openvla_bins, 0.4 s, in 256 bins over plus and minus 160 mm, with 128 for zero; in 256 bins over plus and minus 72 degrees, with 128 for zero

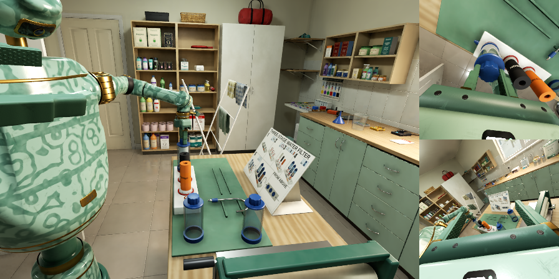R -175 -66 238, 62 -18 76, 70 55 -45, 110. L -137 5 1149, -4 94 33, 43 32 -84, 39. Base. Camera 608, 2 -94 -33

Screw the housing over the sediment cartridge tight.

128 128 128 128 128 128 255 128 128 128 131 64 105 121 128 128 128
